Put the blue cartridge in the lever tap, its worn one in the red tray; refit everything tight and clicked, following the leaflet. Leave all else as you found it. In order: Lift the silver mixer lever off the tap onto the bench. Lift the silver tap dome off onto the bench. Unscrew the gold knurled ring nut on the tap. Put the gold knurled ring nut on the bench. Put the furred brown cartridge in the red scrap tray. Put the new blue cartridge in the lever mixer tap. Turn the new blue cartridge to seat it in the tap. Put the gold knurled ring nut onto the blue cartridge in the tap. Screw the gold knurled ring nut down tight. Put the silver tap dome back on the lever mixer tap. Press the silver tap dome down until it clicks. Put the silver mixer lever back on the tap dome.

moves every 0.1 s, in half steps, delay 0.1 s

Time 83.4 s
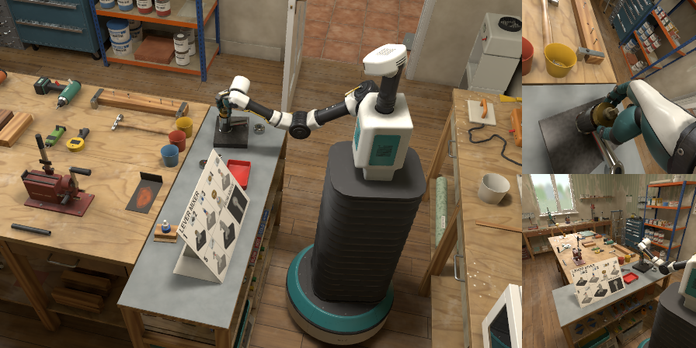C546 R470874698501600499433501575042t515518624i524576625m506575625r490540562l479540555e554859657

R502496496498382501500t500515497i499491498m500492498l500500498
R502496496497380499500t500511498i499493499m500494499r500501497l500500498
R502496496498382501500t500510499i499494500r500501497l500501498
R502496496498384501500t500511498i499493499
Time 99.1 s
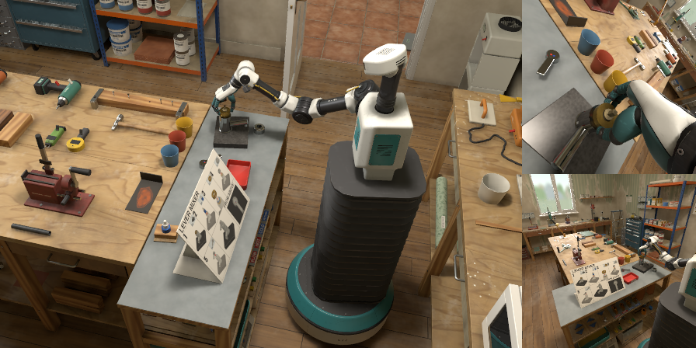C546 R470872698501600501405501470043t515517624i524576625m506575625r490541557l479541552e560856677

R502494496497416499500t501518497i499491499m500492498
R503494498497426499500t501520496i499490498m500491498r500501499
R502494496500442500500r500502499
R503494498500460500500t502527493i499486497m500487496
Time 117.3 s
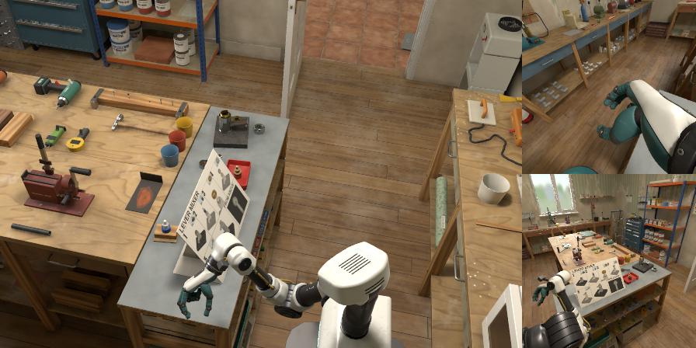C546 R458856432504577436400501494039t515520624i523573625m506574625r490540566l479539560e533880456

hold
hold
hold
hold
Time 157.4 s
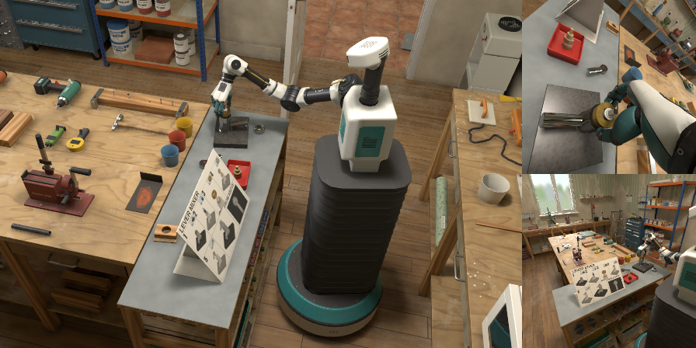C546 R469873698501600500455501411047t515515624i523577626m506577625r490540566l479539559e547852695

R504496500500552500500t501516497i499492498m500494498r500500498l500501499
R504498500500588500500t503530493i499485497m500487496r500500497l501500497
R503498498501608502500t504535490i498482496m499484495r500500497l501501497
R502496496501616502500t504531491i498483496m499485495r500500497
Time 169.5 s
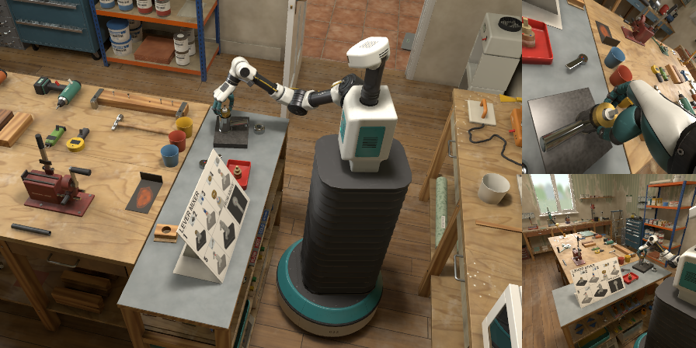C546 R469873698501600501415501448043t515518624i524576625m506575625r490541558l479540552e556860697

R501496497501612502500t501512498i499494499m500495498r500501499l500501499
R501496497503612501500t502518497i499491499m500492498l500501499
R501494497502610499500t502521496m500492498r499501499
R501494497502610499500t502523495i499489498m500490497r499501499
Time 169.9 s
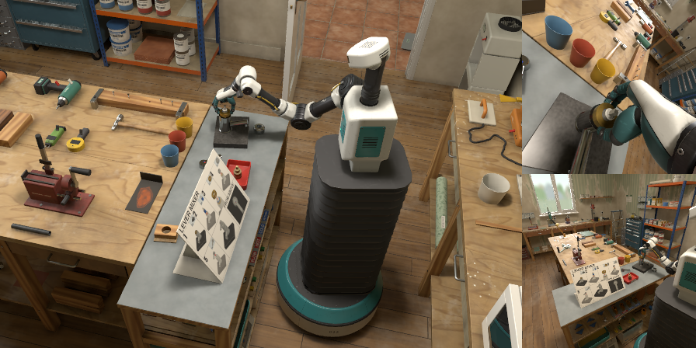C546 R470873698500600500403500523043t514517624i524575625m506574625r490542557l478542551e558870684

R501494497502612499500t502522496m500491498
R501494497502614499500t503520496i499491498
R501494497503616498500t503519497i498492499m500492499
R501494497503608498500t504517498i498493499m500493499
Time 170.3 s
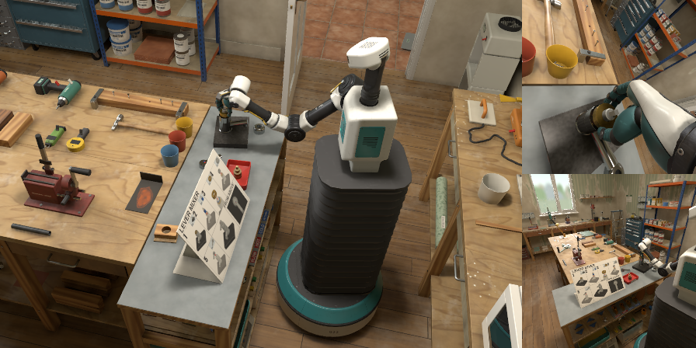C546 R470874698499600499448500585042t513517624i524574625m506574625r490543556l478542551e549870664

R501494497502582499500t504515498i499494499m500494499
R501494497501546497500t502510499i500496499m500496499
R501496497499506498500t501502500i500499500m500499500
R501496497499466498500t500499500i500501500m500501500
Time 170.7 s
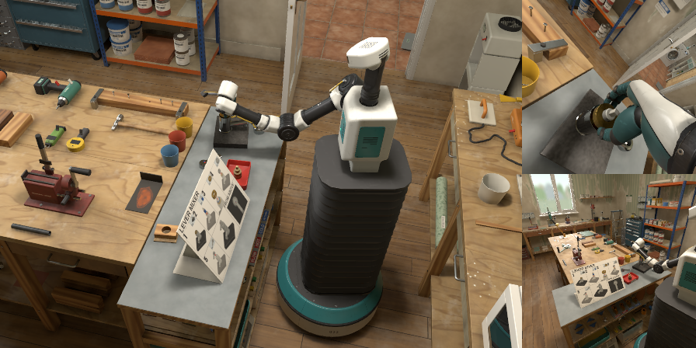C546 R470873698500600500494500600043t513516624i524575625m506575626r490543556l478542551e541863657

R501496497499426498500t500497500i500503500m500503500
R501498497499398498500t500495500i500506500m500507500r500500501l500500501
R502498499500386500500t501495499m500506499r500500503l500499504
R502498499498384501500t501499500m500503499r500499504l500499503
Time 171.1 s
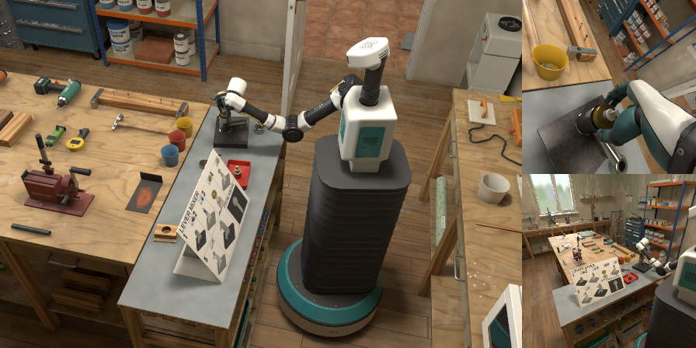C546 R469873698501600500444500583053t513512625i524579625m506580626r490543557l478542551e547868661

R503496498498386501500t501501500r500498506l501498505
R503496498498386501500l500500503
R502496496499388498500r500501503l500500503
R502496496499390498500r500500502
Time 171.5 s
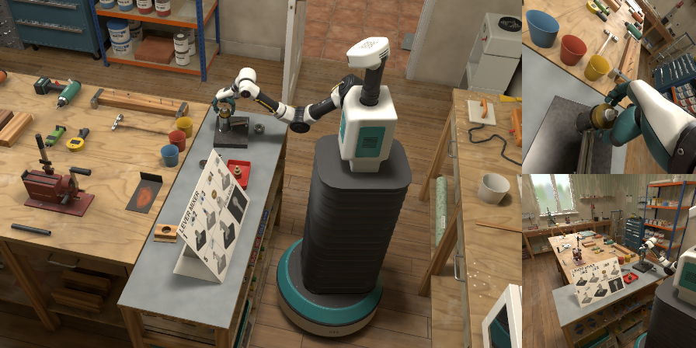C546 R469873698500600501402500518054t514512624i524581625m506582625r490541563l478540557e556871680

R502496496497386499500r500500502
R502496499496384500500l501500501
R503496501496384500500r500499501
R502494499497388499500t501505500i500495500m500495500r500499501l501499502
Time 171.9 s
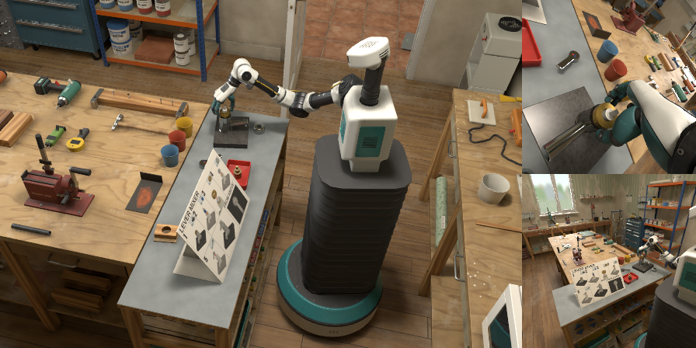C546 R469874698501600501418501443054t514512624i524581625m506582625r490541565l478540558e557862695

R502494496497412499500
R501494494497446499500t500505500i500495500m500495500
R503496498498488501500t500501500i500499500m500501500
R504496500500524500500t501514498i499493499m500495499r500501499l500500499
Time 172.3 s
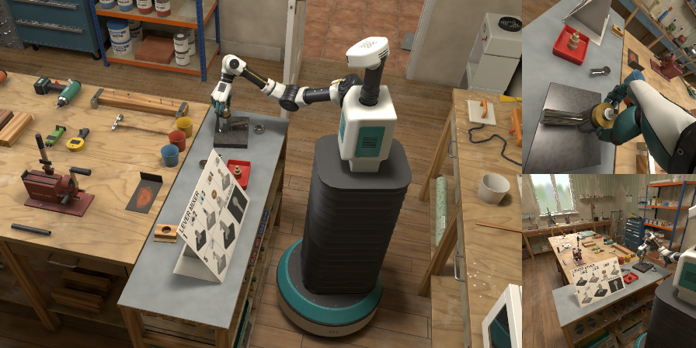C546 R469873698501600500458500409046t515515624i524577626m506576625r490540566l479539560e546852694

R504496500500566500500t502528493i499486497m500488496r500500497l500500497
R503496498500598500500t504537489i498481496m499483495
R503496498501614502500t504532491i498482496m499486496r500500497l501500497
R502496496501614502500t504530492m500485496r500500497
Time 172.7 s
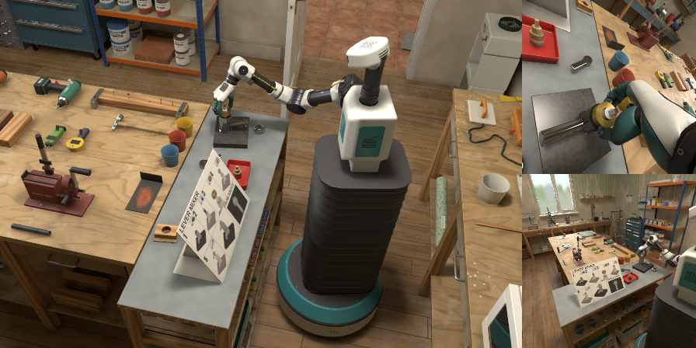C546 R469874698501600500419501441041t514519624i524576625m506575624r490540563l479539557e555858697

R501496494502614499500t504525494i498485497m500488497r500500497l501501498
R500496496502612499500t504519496i498489498m500491498r500500497l500501498
R500496496502612499500t504513498i499492499m500495499l500500498
R500496496503612501500t503509499i499495500m501497500r500501497l500500498
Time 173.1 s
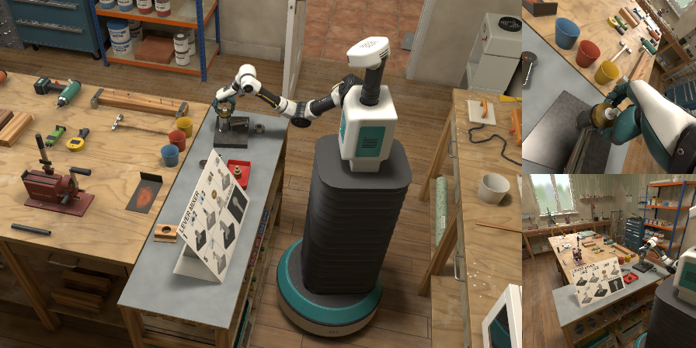C546 R470874698501600500401501515042t514518624i524575625m505574625r490540560l479540554e558869686

R500496496502612499500t503508499m501498500l500501498
R500496496502614499500i499495499
R500496496503614498500t503510499r500501499l500501499
R500496496503614498500t504513498m500497499l500501499
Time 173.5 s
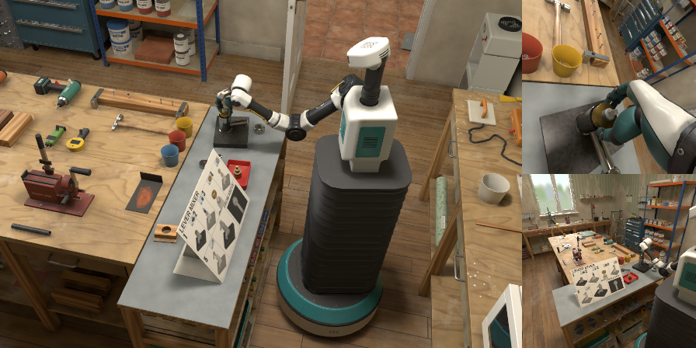C546 R470874698500600499441501581044t514516624i524575626m506574625r490541557l478541552e550871666

R500494496503594498500t504516498i499494499m500496499r500501499
R500494496502564499500t504515498
R498494497502520499500t502506500i500497500m500498500
R499496498500482500500t500499500i500501500m500501500r500500501
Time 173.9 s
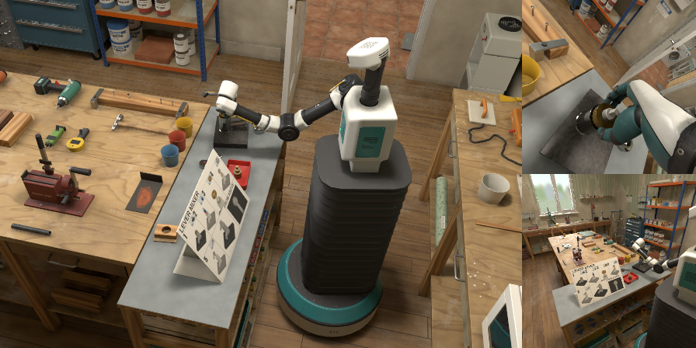C546 R470874698500600500494500600043t513516624i523575625m506575625r490542556l478542551e541863657

R499496498500440500500t501497500i500503500m500503500
R501498497499408498500t501495500i500505500m500505500
R503498498499390498500
R503496498500384500500t500498500i500503500m500503500r500500502l500499501
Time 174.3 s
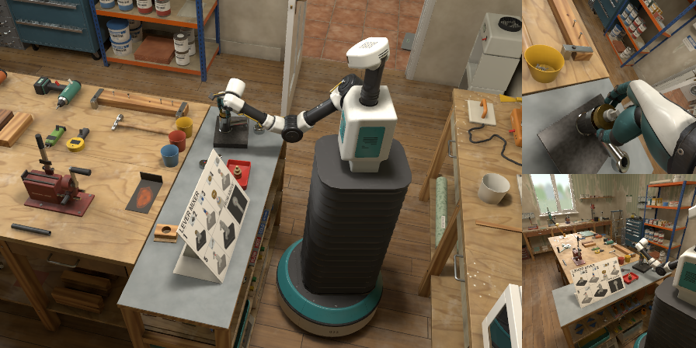C546 R469874698501600500450500587052t514512624i523579626m506579625r490542557l478542551e546868660

R503494498500386500500t501500500r500497503l501498505
R503496498500386500500t501501500r500499506l500499503
R502496496498388501500l501498504
R502496496497388499500r500501503l501498503
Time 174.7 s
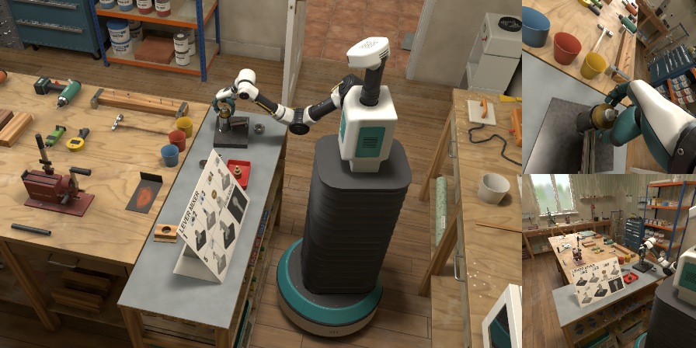C546 R469874698501600501403500525054t514511624i523581626m506581625r490540562l478540555e555871677

R502496496497388499500r500500502
R502496499497386499500r500500502l500500502
R502496499497384499500
R502494499496384500500t500501500i500499500m500499500l500501502
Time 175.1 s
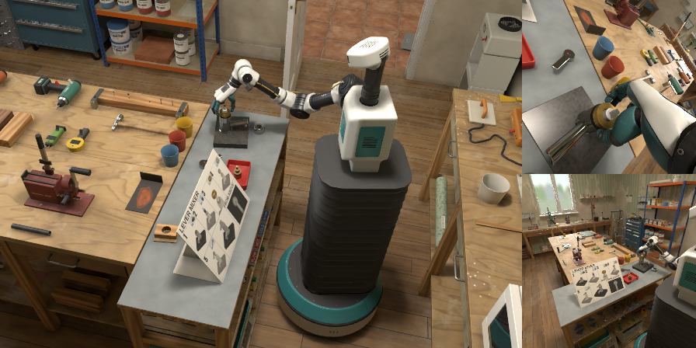C546 R469874698501600501413502450054t515512624i523581626m506581625r490540565l479538558e558863695

R501494497496402500500t500505500i500495500m500495500
R502494496498430501500
R503494498500460500500t500505500i500495500m500495500
R503494498500482500500t500504500i500499500
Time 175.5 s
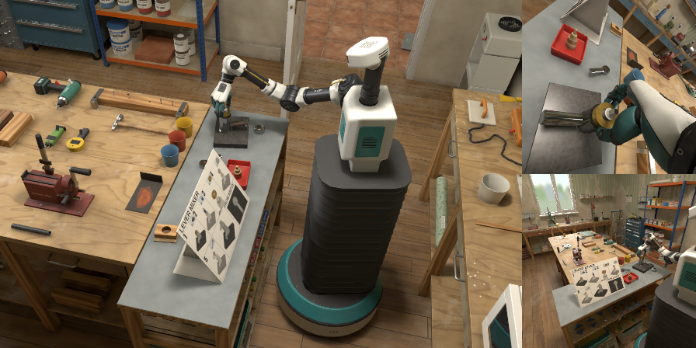C546 R469874698500600500458501409046t515515625i523577626m506576625r490540566l479539560e547852695

Rt501509499i500495499m500496499l500500499
Rt501523495i499488498m500490497r500500497l500500497
Rt503534490i499482496m500484494
R503496498500504500500t502528493i499485497m500487496r500500497l501500497
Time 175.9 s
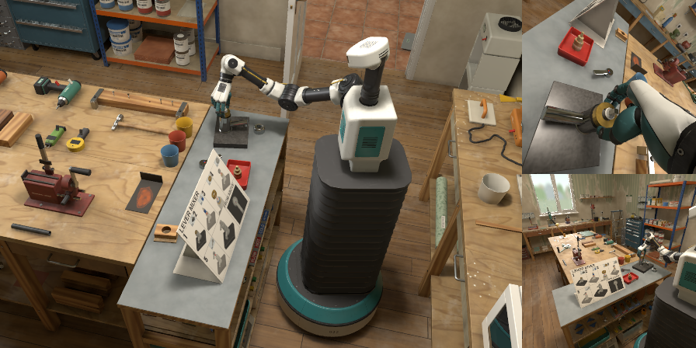C546 R469874698501600500461500408042t515518624i524576625m506575625r490540564l479539558e545851694

R503494498500518500500t501526493i498485497m500486496r500500497l501501498
R503494498500540500500t501522495i498487498m500488497l501501498
R503496498501572502500t502518496i498489498m500490498r499500497l500500498
R502496499501600502500t502515497i499491498m500492498l500500498
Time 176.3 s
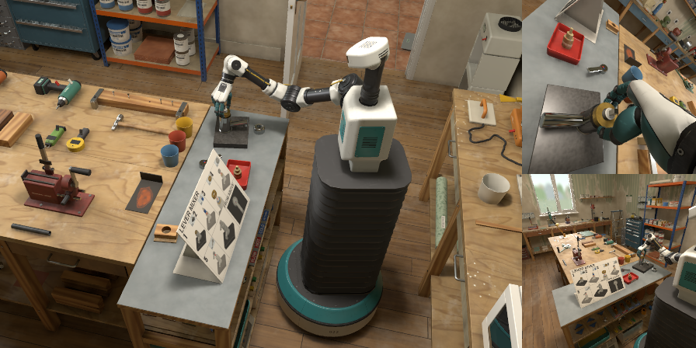C546 R469874698501600500445501416042t514518624i524575625m506574625r491540561l479540555e548853695

R503496498501614502500t502512498i499493499m500494499r500501497l500500498
R501496497500616500500t501510499i499494499m500495499l500501498
R501496497500612500500r500501498l500501498
R501496497502612499500r499501498
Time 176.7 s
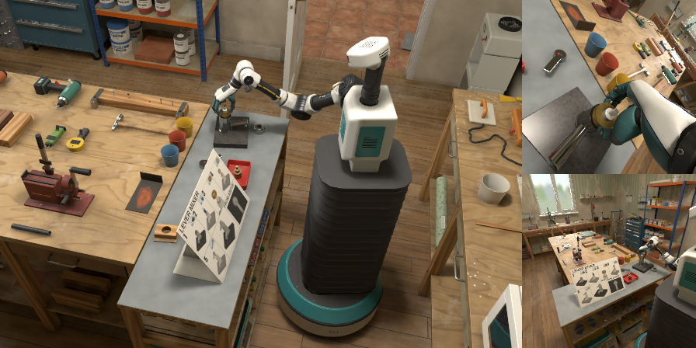C546 R469874698500600500402500479043t514517624i524575625m506574626r490541557l479541552e559865694

R501496497502612499500t502513498i499494499m500494498l500501499
R501496497502610499500t502514498i499493499r500502499
R501496497502612499500
R502496496503614498500t503515498
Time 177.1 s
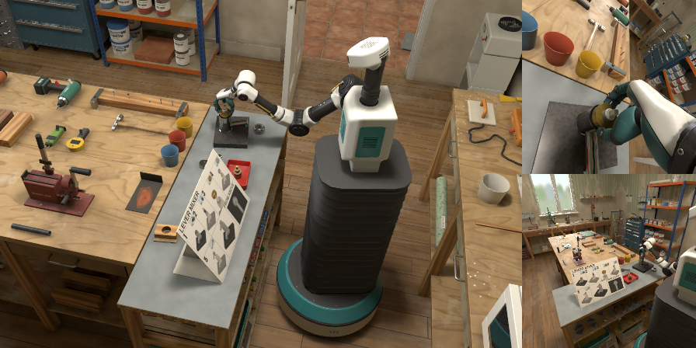C546 R470874698500600499415500553043t514516624i524574625m506574625r490543556l478542551e555872675

R500494496503616498500
R500494496502612499500
R500494496502590499500
R500494496502560499500t503511498i499496499m500496499
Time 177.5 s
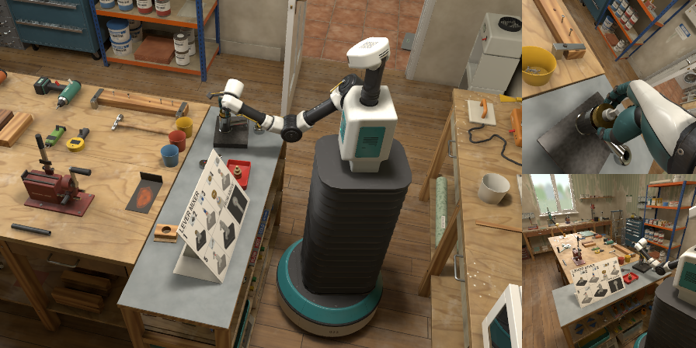C546 R470874698500600500478500597043t513516624i524574625m506574625r490543556l478542551e545867659

R501494497501518497500t502504500i500498500m500498500
R501496497499480498500t500499500i500501500m500501500
R501496497499436498500t501497500i500503500m500503500
R501496497499404498500t500496500i500505500m500505500
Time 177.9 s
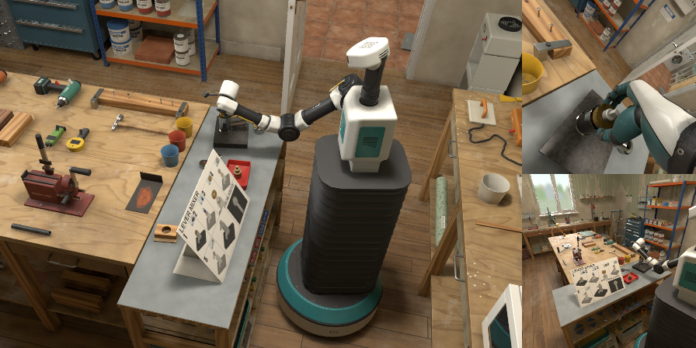C546 R469874698500600500483500599046t513514625i524575625m506575625r490543556l478542551e542864658

R503498498500388500500t501496500i500506500m500506500r500499502l500500502
R503496498500384500500t501499500i500504500m500504500r500498506l501498505
R502498496500386500500r500498504l500499503
R501496497498386501500r500497504l500498505
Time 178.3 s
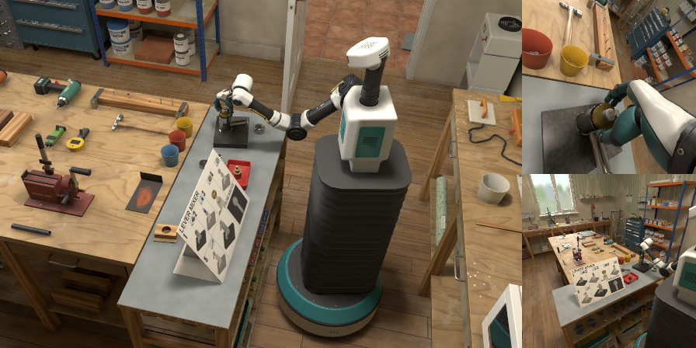C546 R469874698501600501419500559055t514511624i524581625m506581625r490541560l479541554e551871668

R501498497497388499500r500498504
R503496498497388499500l501499503
R502496496497388499500l501500502
R503496498497386499500r500501502
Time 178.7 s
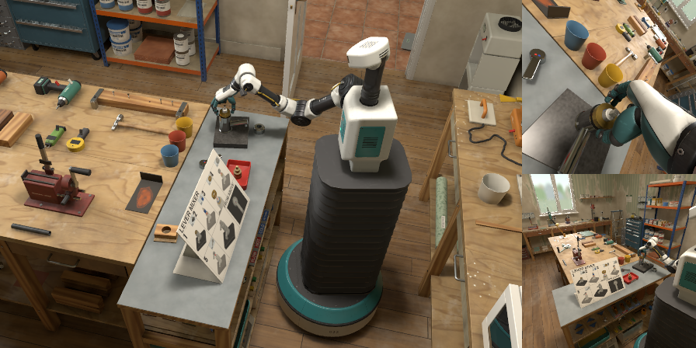C546 R469874698501600501401501485055t514512624i524581625m506581625r490539564l479539558e559868688

R502496499497384499500
R502496499497384499500t501503500i500498500m500497500
R501494497496402500500t501505500i500495500m500495500
R502494496496434500500t500505500m500495500
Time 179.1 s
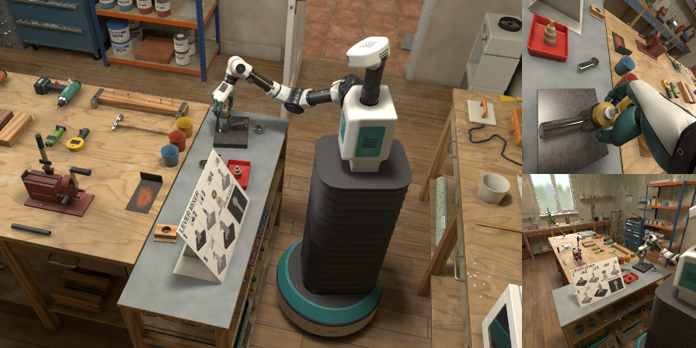C546 R469874698501600501441501419052t515513624i524580625m506580625r490540566l479539559e552857696

R505494497498476501500t500504500i500495500m500495500
R505494497500514500500t500501500i500499500m500499500
R504496500502556499500t501516497i499493499m500493498r500500499l500500499
R504496500502590499500t503530492i498486497m500487495r500500497l500500497
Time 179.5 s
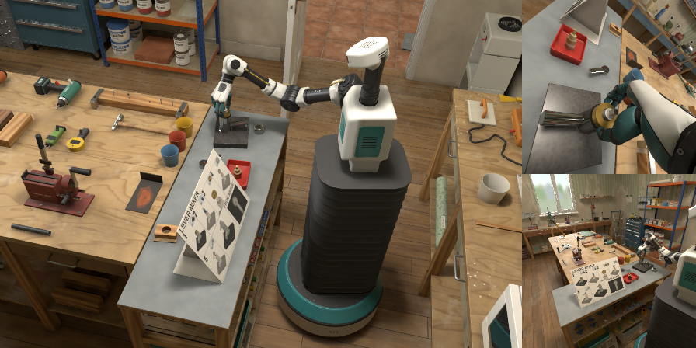C546 R469874698501600500450500414045t514516625i524576625m506576626r490540566l479539559e547853695

R503496498501610502500t504534490i498483496m500484494
R502496496501616502500t504528492i498485497m499485495r500500497l501500497
R501496494501614502500t504525494i499487497m499487496r500500497
R500496496500612500500t503521495i499489498m500490497r500500497l501501498
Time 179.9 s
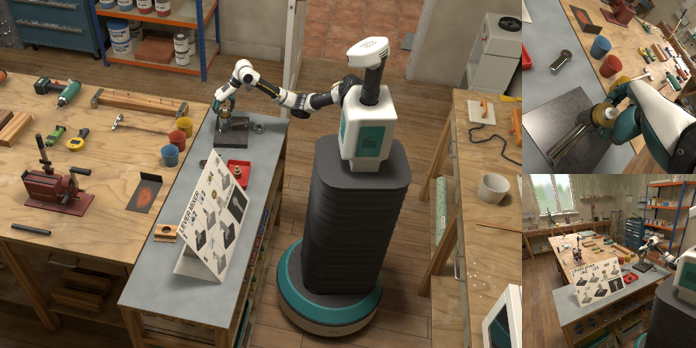C546 R470874698501600500404501471041t514519624i524576625m506575625r490540562l479539556e559864695

R500496496500612500500t503517497i499492499m500492498r500500497l500500498
R500496496502612499500t503514498i499494499m500494499l500500498
R500496496504614500500t503511498i499495499m500496499r500501497l500500498
R500496496503614498500t503510498i499496499l500501498
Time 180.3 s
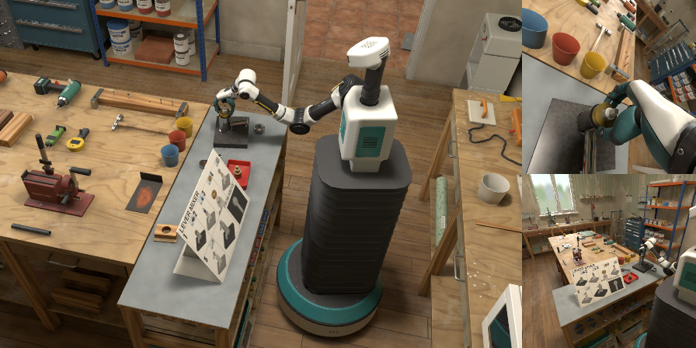C546 R470874698500600499411501546043t514517624i524575625m506575625r491540559l479540553e556872677

R500496496502616499500t503512498i499496500
R498494497502616499500t503518497i499493499m500493498r499501499l500501499
R498494497503600498500t504523496i499490499m500491498l500501499
R498494497503572498500t505523495r499502499
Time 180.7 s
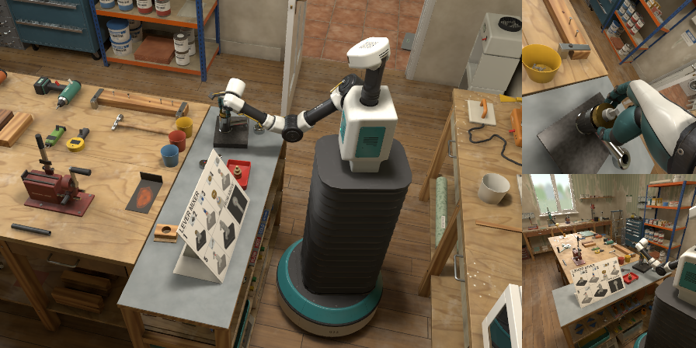C546 R470874698500600499472501596043t513517624i523575625m506574625r490541557l478541551e546867660

Rt503512499i500495500m500495499r500501500
R499496498500494500500t501500500i500501500m500500499r501499500l500499501
R499496498500454500500t501497500i500503500m500502500
R501496497500416500500t501496500i500505500m500504500r500499500
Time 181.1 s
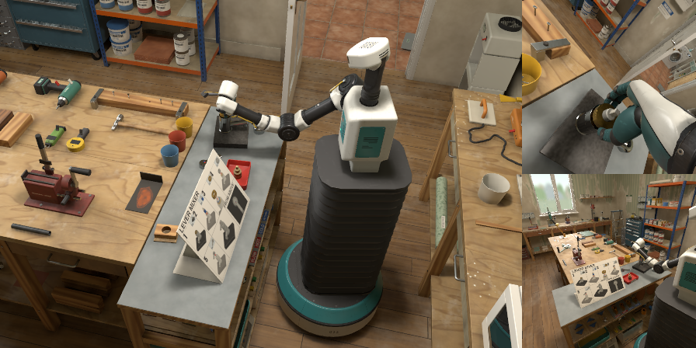C546 R470874698500600500487500599045t513515624i523576626m506575625r490541556l478541551e541863658

R503496498500394500500t500497500m500504500
R503496498500384500500
R503496498500386500500m500502500r500500502l501500501
R503496498500388500500t501500500i500501500m500502500r500499505l500500503
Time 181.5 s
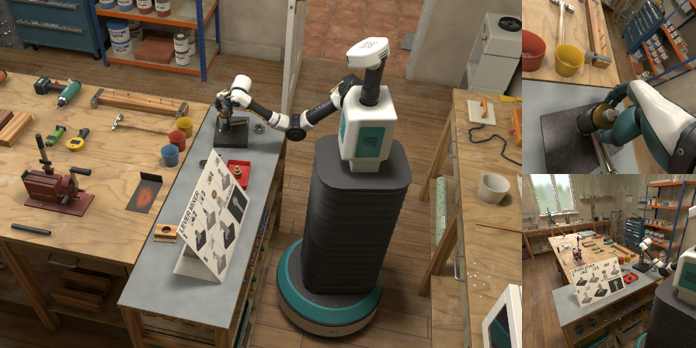C546 R469874698501600500424500565053t514512624i523580626m506579625r490541557l478540552e550871666

R501496497498386501500l500499503
R501496497497388499500
R502496496497388499500r500500502l501498503
R502494496497386499500r500500502
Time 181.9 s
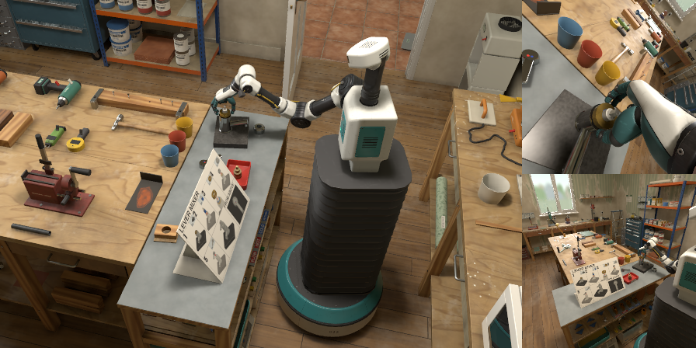C546 R469874698501600501400501493054t514512624i523581626m506581625r490540561l478539555e558869686

R503494498496384500500r500500502l501499502
R502496499496384500500r500500502l500500502
R502496499497394502500t501505500i500495500m501496500r500500503l500501502
R501494497498420501500
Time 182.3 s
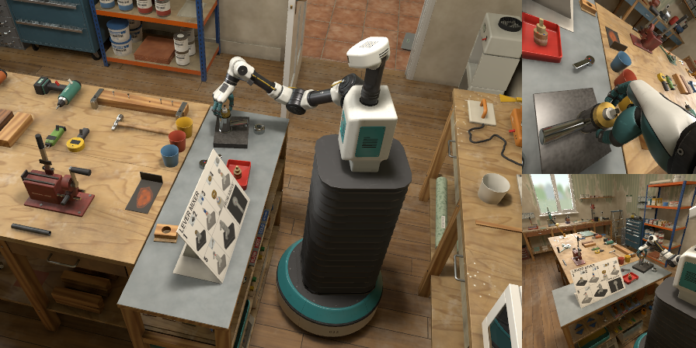C546 R469874698501600501435501424053t515512624i523580626m506581625r490540564l479538558e554858696

R502494496498450501500t500505500i500495500m500496501
Rt500504500i500499500m500496501
R505494497500494500500t500511499i500495499m500496499r500501499
Rt501525495i499488498m500490497r500500497l500500498
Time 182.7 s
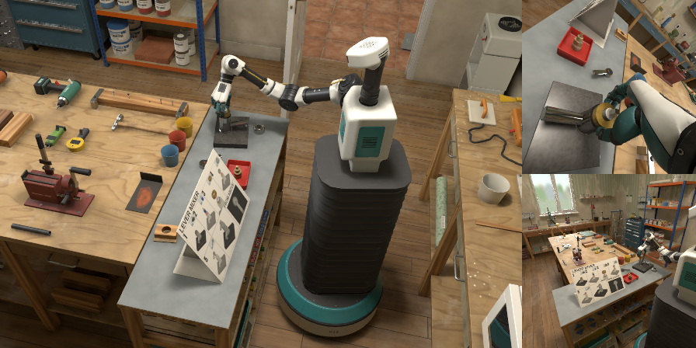C546 R469874697500600500461500408045t515516624i524577626m506576626r490540566l479539559e546851694

Rt502535490i499482496m499485495l501500497
Rt502529492i499485497m499487496r500500497
R501496497500512500500t502527493i498484497m500487496r500500497l501501497
R501496497500530500500t501523495i498487498m500489497r500500497
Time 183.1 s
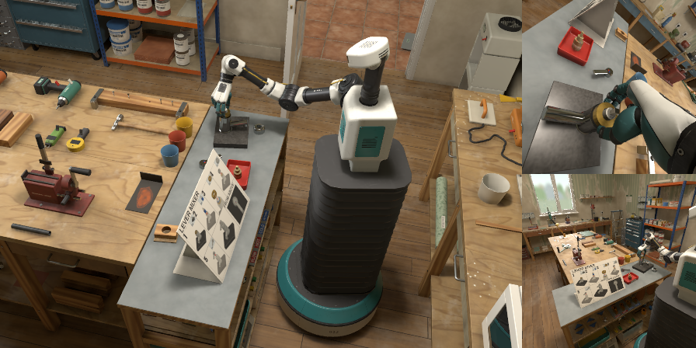C546 R469874698500600500460500408042t515519624i524575625m506575625r491540562l479539557e546851694

R502496499500562500500t501519496i498489498m500491498r500500497l500500498
R502496499502592499500t501515497i499491498m500494498r500500497l500500498
R502496499503610501500t501508498i499495499m500497499l500500498
R501496497501616502500t501508499r499501498l500501498
